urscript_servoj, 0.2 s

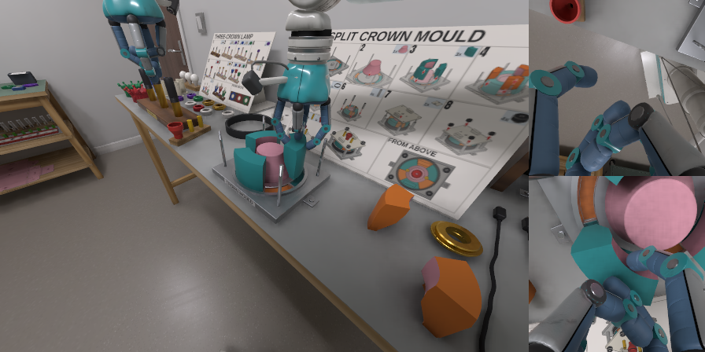R joints 81 14 -71 71 -101 89 -99, 471 15 96, 1 -1 -100, 98 -17 1, 0, tips 0 22 81, 20 0 123, 0 -5 105, -21 0 124. L joints 100 64 -101 89 -70 74 -21, 510 308 195, 0 0 -100, 50 -87 0, 0, tips 0 -22 81, 30 0 123, 0 4 106, -25 0 123. Torso joints 495. Base. Head 11 38. Camera 161 17 251, 77 16 -62, 20 -98 0
servoj([1.4060, 0.2442, -1.2360, 1.2427, -1.7684, 1.5546, -1.7208]) # right
rq_move(255) # right
set_thumb([0.000, 0.022, 0.081]) # right
set_index([0.020, 0.000, 0.123]) # right
set_middle([0.000, -0.005, 0.105]) # right
set_ring([-0.021, 0.000, 0.124]) # right
servoj([1.7429, 1.1197, -1.7676, 1.5565, -1.2230, 1.2992, -0.3666]) # left
rq_move(255) # left
set_thumb([0.000, -0.022, 0.081]) # left
set_index([0.030, 0.000, 0.123]) # left
set_middle([0.000, 0.004, 0.106]) # left
set_ring([-0.025, 0.000, 0.123]) # left
set_torso([0.495])
set_base([0.000, 0.000, 0.0000])
set_head([0.1996, 0.6674])

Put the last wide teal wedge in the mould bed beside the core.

servoj([1.3953, 0.2509, -1.2425, 1.2490, -1.7762, 1.5429, -1.7197]) # right
set_thumb([0.000, 0.023, 0.082]) # right
set_index([0.013, 0.000, 0.120]) # right
set_middle([0.000, -0.010, 0.102]) # right
set_ring([-0.013, 0.000, 0.121]) # right
set_thumb([0.000, -0.023, 0.085]) # left
set_index([0.029, 0.000, 0.123]) # left
set_middle([0.000, 0.010, 0.102]) # left
set_base([0.000, 0.000, 0.0001])
